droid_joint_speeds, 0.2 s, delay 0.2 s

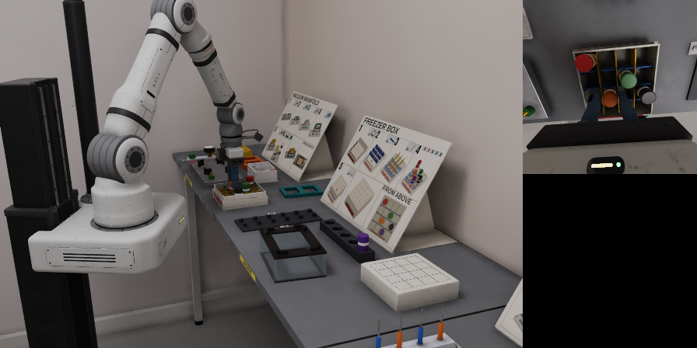R joints -64 30 118 0 32 39, 263 411 908, -1 0 -100, 42 -91 0, 33. Torso joints 530. Base. Camera 554 -1178 1410, -12 95 -28, 99 12 -3

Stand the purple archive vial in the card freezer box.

[0.08, -0.21, 0.01, 0.00, 0.20, -0.08, 0.70, 0.000, 0.000, 0.000, 0.00]
